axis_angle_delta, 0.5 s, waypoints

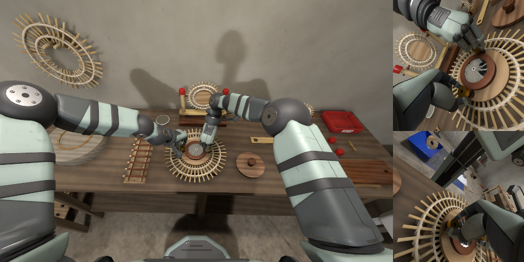R 506 -52 83, 1 0 -100, -90 43 -1, 11, tips 14 23 104, 13 54 105, 5 38 53, -8 35 47. L 512 65 78, -2 0 -100, -84 54 1, 10, tips 11 -23 104, 13 -54 104, 6 -38 53, -8 -36 47. Base. Head 0 50. Camera 134 2 648, 63 0 -77, 0 -100 0

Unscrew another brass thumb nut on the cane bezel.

right position: -0.2 0.0 0.0; rotation: -0.01 0.01 1.00 23.4; gripper: 1.2; thumb: 0.0 -0.1 0.0; index: 0.0 0.1 0.0; middle: 0.0 0.0 0.0; ring: 0.0 0.0 0.0
left position: 0.0 -0.3 0.2; rotation: 0.01 -0.02 1.00 23.1; gripper: 1.2; thumb: 0.0 0.0 0.0; index: 0.0 -0.1 0.0; middle: 0.0 0.1 0.1; ring: 0.0 0.0 0.0
base: 0.0 0.1 0.0
head: 0.2 0.0
